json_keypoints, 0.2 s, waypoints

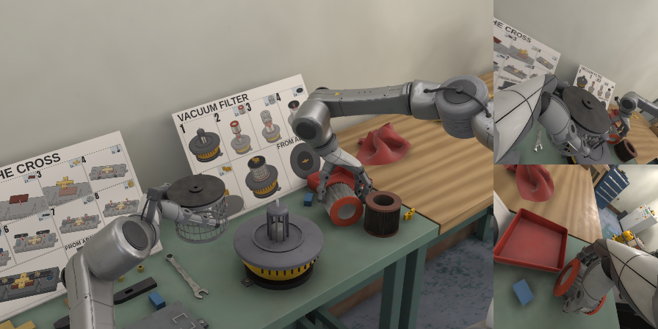R 709 -202 912, 0 16 -99, -42 -90 -15, 86, tips 10 1 134, 25 101 136, 6 106 135, -12 105 131. L 641 244 1109, 0 -93 -38, -100 0 0, 97, tips 9 10 133, 25 -103 136, 7 -103 136, -11 -102 132. Base. Camera -131 652 1677, 72 -49 -49, -59 -81 -5
{"right": {"points": [709.1, -221.0, 1030.8, 730.9, -153.9, 920.1, 686.5, -249.1, 904.6], "thumb": [10.5, 1.2, 134.0], "index": [24.9, 100.7, 135.6], "middle": [6.2, 106.4, 135.4], "ring": [-11.6, 105.1, 131.2]}, "left": {"points": [641.2, 354.9, 1154.8, 582.9, 243.8, 1109.2, 700.0, 243.9, 1109.4], "thumb": [8.7, 10.3, 132.7], "index": [24.8, -102.7, 135.6], "middle": [6.7, -103.3, 135.5], "ring": [-10.9, -101.6, 131.9]}, "base": [0.0, 0.0, 0.000]}

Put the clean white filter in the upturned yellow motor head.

{"right": {"points": [708.1, -220.6, 1024.0, 727.0, -162.7, 912.1, 690.1, -239.0, 899.2], "thumb": [11.2, 4.6, 133.8], "index": [24.9, 97.2, 135.5], "middle": [6.3, 95.4, 135.4], "ring": [-11.5, 92.9, 131.2]}, "left": {"points": [640.8, 355.0, 1154.3, 590.1, 243.4, 1109.7, 692.3, 243.7, 1109.9], "thumb": [5.7, -8.4, 135.7], "index": [24.9, -93.6, 136.7], "middle": [6.1, -93.0, 135.4], "ring": [-10.7, -98.0, 132.7]}, "base": [-0.5, -0.1, 0.000]}
